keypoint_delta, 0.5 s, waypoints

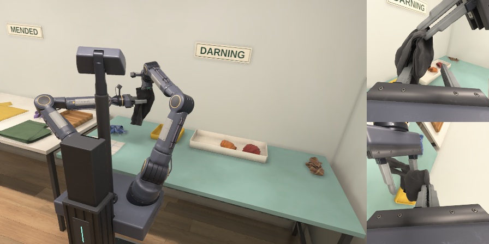R -220 387 1398, -30 67 68, -27 -74 61, 4. L -217 464 1390, 92 0 40, 40 0 -92, 60. Base. Camera 861, 3 40 92, 100 -8 0

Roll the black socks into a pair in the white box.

R500503499501503498498496503 L500500500500500500500500500 B500500500
